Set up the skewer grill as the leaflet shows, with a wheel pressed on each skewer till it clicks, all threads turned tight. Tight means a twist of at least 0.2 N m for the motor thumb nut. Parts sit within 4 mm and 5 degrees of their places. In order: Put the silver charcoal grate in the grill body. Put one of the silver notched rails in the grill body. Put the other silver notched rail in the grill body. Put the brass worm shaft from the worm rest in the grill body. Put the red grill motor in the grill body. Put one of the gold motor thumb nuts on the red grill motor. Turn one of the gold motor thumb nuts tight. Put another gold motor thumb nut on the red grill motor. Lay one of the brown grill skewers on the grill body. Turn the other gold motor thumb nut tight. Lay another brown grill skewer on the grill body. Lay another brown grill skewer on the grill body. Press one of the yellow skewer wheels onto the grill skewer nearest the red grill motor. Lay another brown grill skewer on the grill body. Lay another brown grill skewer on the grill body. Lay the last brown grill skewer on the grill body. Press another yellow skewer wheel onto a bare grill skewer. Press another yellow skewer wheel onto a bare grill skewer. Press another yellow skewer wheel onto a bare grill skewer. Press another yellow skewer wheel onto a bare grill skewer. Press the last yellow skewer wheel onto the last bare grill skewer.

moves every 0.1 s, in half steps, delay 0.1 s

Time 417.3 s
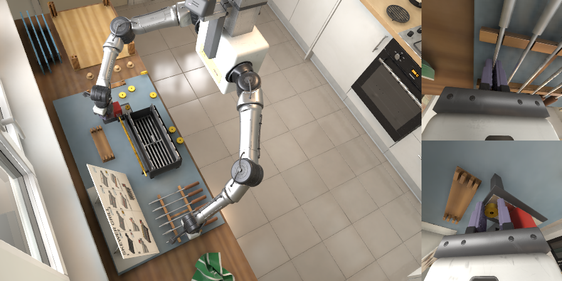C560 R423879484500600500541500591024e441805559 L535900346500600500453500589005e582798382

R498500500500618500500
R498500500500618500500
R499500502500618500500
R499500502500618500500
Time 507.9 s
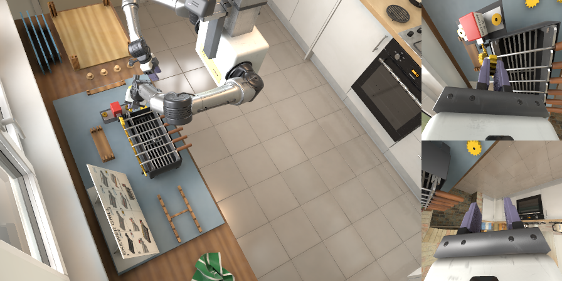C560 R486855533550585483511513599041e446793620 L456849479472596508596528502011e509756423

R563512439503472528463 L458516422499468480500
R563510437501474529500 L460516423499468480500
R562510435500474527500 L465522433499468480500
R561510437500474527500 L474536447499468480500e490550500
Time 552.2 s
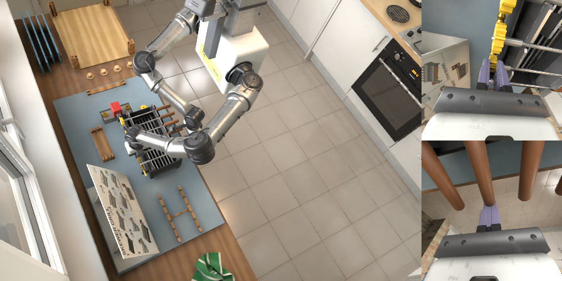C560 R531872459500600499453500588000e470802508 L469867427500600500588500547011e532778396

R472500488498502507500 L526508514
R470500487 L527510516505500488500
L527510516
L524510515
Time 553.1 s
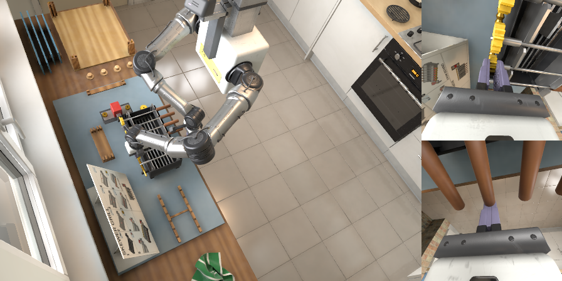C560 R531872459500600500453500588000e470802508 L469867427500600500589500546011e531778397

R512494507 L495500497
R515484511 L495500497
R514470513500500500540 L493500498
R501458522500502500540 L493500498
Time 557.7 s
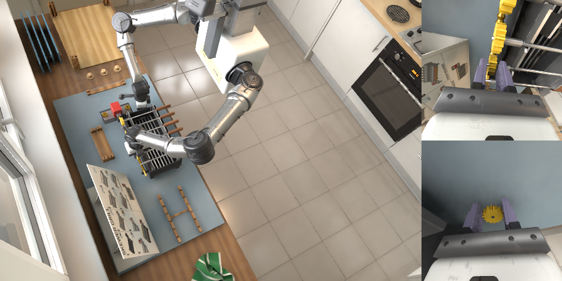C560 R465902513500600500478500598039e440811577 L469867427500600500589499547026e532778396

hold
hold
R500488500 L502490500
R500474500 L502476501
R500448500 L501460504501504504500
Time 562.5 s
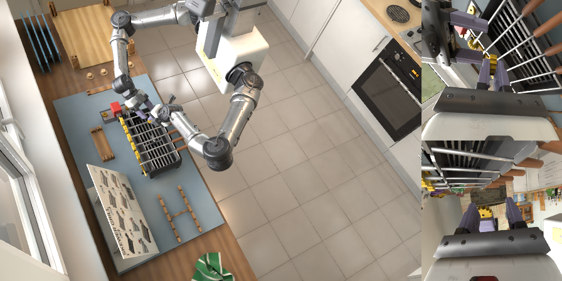C560 R479848474568560459550502586051e439808574 L483843461453584528574554461011e549771388

R533518582500476525500 L476514430499468480500
R542520570500474527500 L476514428499468480500
R551518541503472528460 L476514428497468480500e491484506
R561516505503472528460 L475514426499468480500
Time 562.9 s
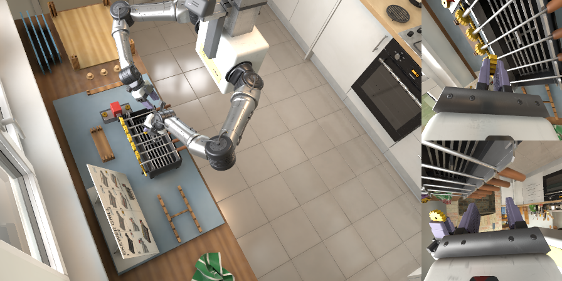C560 R484851491563572470534509593051e438802583 L479845447460590518587543478011e550768388

R568514475501472529460 L473514426499466480500
R573512455500474527500 L476514428499466480500e490518502
R577512446500474527460 L476516430497468478500e492524500
R578512441501474529461 L476516430499468480500
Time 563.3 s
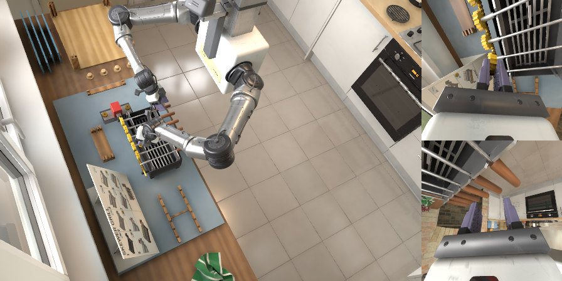C560 R498854488552584482513513598039e438799567 L473848432471595509596530500011e548768388

R578512441501474529500 L477516432499468480500
R576512442501474529500 L480518435499468480500
R577512444503472528500e558476370 L484526446497468480500
R576510442500474527500e571476373 L492538459497468480500
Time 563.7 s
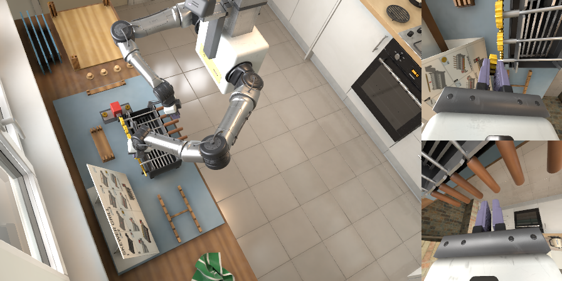C560 R514857476536593491492513599003e445796540 L469852418484599504597515522011e545771390

R576510440500474527500 L500550475498470482500
R576512442500474527500 L506558490498474484500
R574512442500474527500 L508554500499482488500
R570514443500476527500 L505540503500490494500
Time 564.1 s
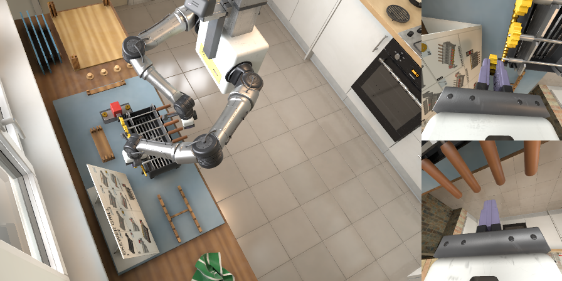C560 R530859464518598498471508595000e461791515 L468862412497600500591503542011e538776392

R553520450501478522500e583526438 L502524501500494498500e491508506
R534530456500482516500e559580473
R511538468499490511500e534610504
R495544481500496506500e520588514
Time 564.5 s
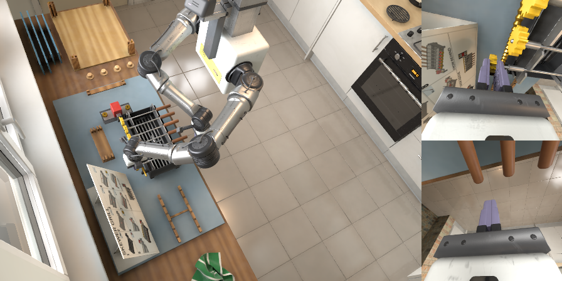C560 R541864453503600500455501589000e477797502 L469867412500600500589500547011e536779394

R487538489 L500500500
R485526491
R490514494
hold
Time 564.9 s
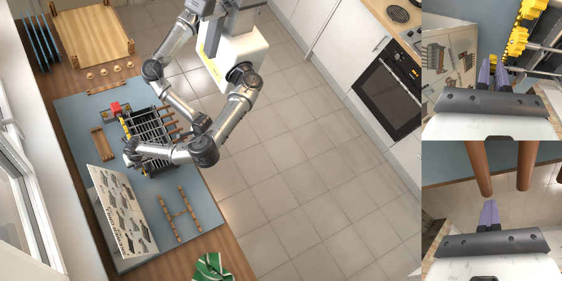C560 R539871450500600500454500589000e480809504 L469867413500600500589500546011e536779394

hold
hold
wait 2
R493500498 L510500506
R486500495 L519498512
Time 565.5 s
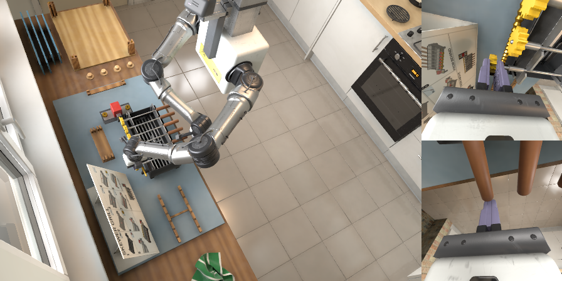C560 R539872449500600500454500589000e480809504 L469867413500600500589500546011e536779394

R489500497 L522498513
R493500498 L519500512e516508490
L518500508e516512492
R496500499 L518502508502500500500e516514490
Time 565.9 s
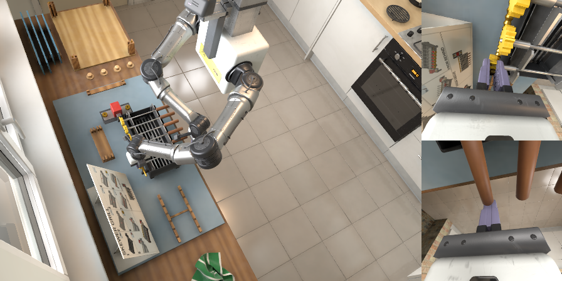C560 R537872449500600500454500589000e479809504 L473867415500600500589500546011e539779392

R493500496499500502500 L516502508501500498500
R488498493 L517504510503500495500
R481502490497500505500 L519506512504500493500
R474500488498500507500 L524508513506500490500
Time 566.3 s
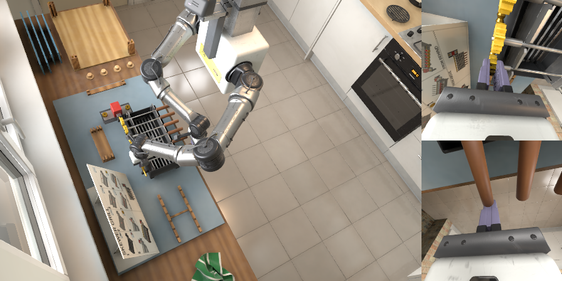C560 R537872448500600500453500588000e479809504 L475867416500600500589500546011e541780391

R472500486 L526508514
R469500485496502507500 L528510514505500488500
hold
L524510515
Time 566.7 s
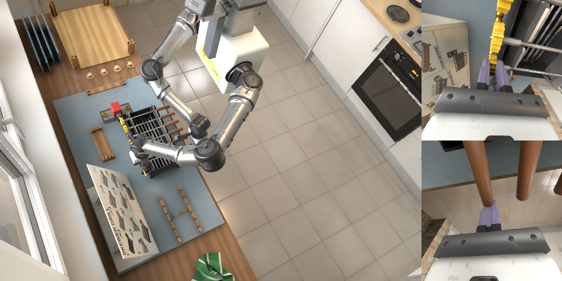C560 R537872448499600499452500588000e480809504 L475867416500600500589500546011e542780390

R475500490499504504500 L517508510504500491500
R484500494500504502500 L510506506501500496500
R492502500500504500500 L502504501500500498500
R501500504500502500500 L498502500500500500500
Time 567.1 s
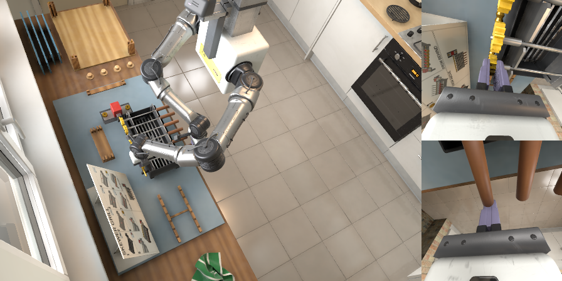C560 R537872448500600500453500588000e480809504 L475867416500600500589500546011e542780391

R505498505 L496500499
R512496507500500500500
R512490516 L496502499
R513480528 L495502497
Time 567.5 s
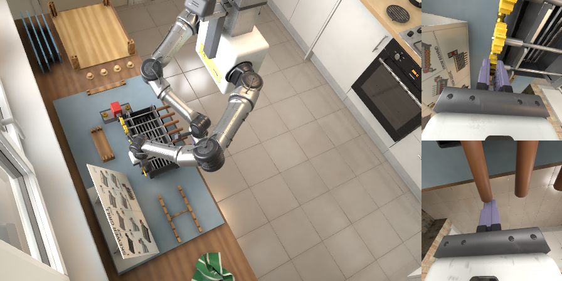C560 R539871450500600500454500589000e479809504 L475867416500600501589499546011e541781391

R505468546 L493500496
R499456562500500500540 L493500498
R488446575500500500540 L494502500
R479440581502500500540 L496502499
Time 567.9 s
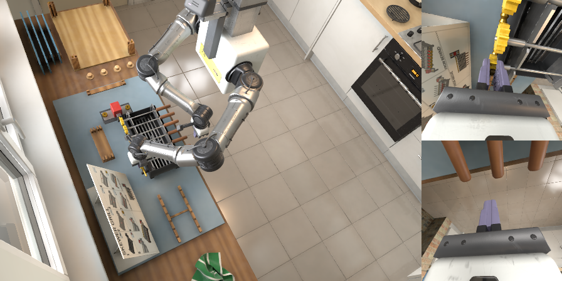C560 R539864460500600499454501589000e475806506 L474867415500600500589499546011e541781391

R476444576502500500540e450478537
R479452565502500500540
R486466545500500500540
R490480527500500500540
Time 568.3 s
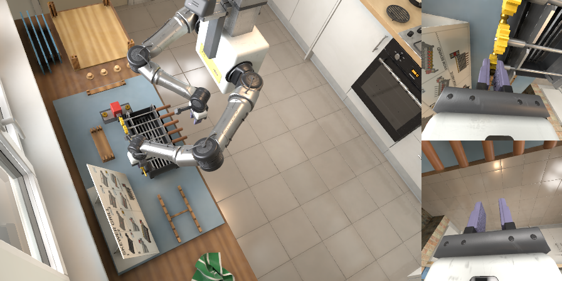C560 R535853474500600499454501589033e464801514 L474867415501600501589499546011e540781391

R495492514502500500540
R497496505502500501540
R500500500500500502539
R500500500500500500500
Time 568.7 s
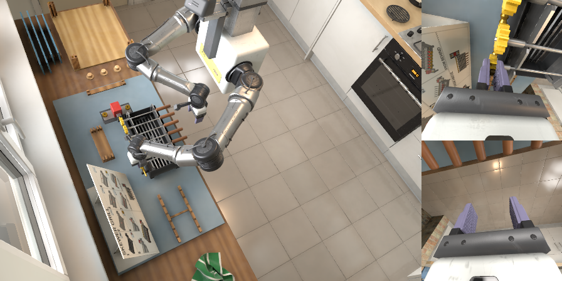C560 R534851477500600500454500589069e462800515 L474867415501600501589499546011e540781391

hold
hold
hold
hold
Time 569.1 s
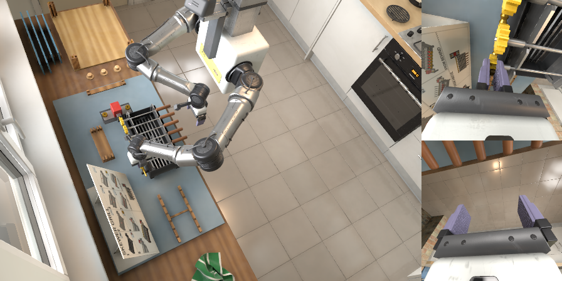C560 R534851477500600500454500589094e462800515 L474867415501600501589499546011e540781391

L500500500
L502500500
L504500501
L507502502
L507500504
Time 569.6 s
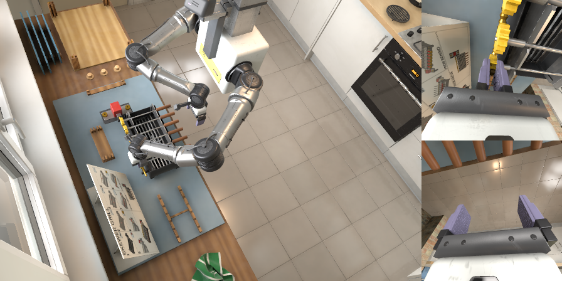C560 R534851477500600500454500589094e462800515 L474867416500600500589500546011e541781391

hold
hold
L500502500500500500517
hold
hold
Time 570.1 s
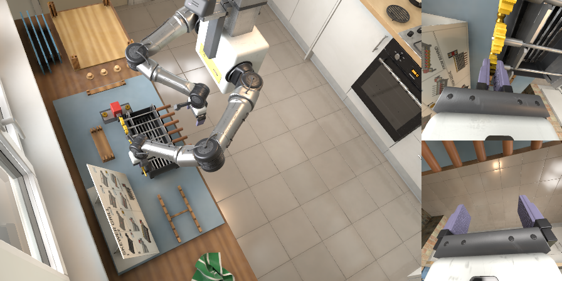C560 R534851477500600500454500589094e462800515 L475867416500600500589500546011e541781391

hold
L500500500
hold
L500498500
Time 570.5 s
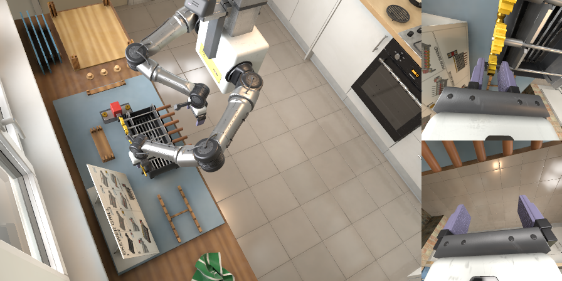C560 R534851477500600500454500589094e462800515 L475867416500600500589500546028e541781391

L500492500
L500484500
L500466498
L499448496500500500540e511468495
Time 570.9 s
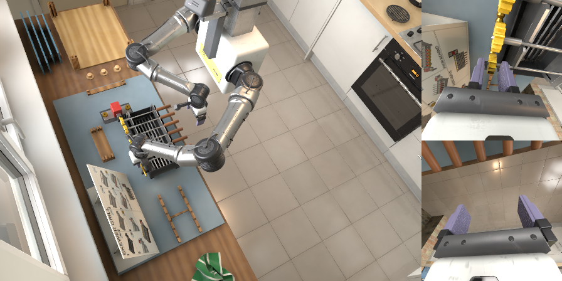C560 R534851477500600500454500589094e462800515 L475866416500600500589500546028e542780390

L500428494500500500540e517458494
L502416491500500500540e517450496
L502418491500500500540e523458494
L500426492500500500540e521466495
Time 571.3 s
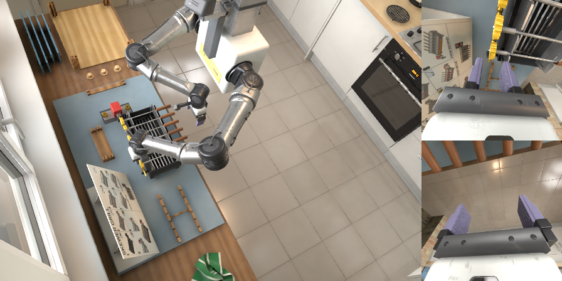C560 R534851477500600500454500589094e462800515 L475852415500600500589500546039e545772389

L500448492500500500540e516478496
L501468496500500498537e504482501
L501486498e500490502
R500500500 Le502500500
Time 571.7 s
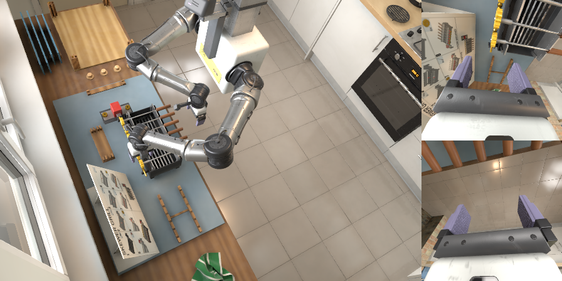C560 R534851477500600500454500589094e462800515 L475841413500600500589500546075e548767389

hold
hold
hold
hold
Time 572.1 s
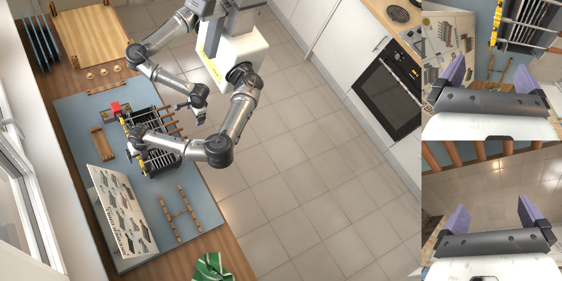C560 R534851477500600500454500589094e462800515 L475840413501600500589499546094e548767389

hold
hold
hold
hold
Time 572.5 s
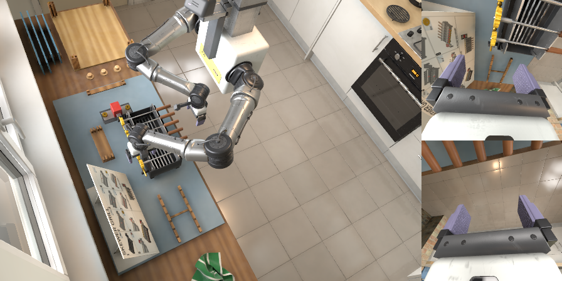C560 R534851477500600500454500589094e462800515 L475840413501600500589500546094e548767389

hold
hold
hold
hold
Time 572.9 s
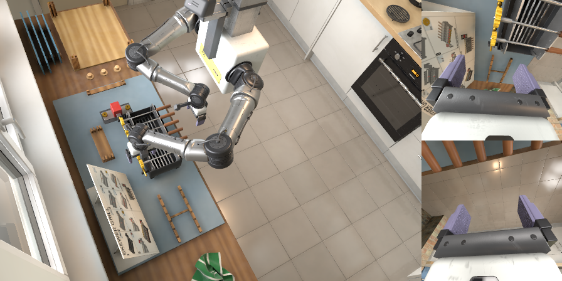C560 R534851477500600500454500589094e462800515 L475840413501600500589500546094e548767389

done
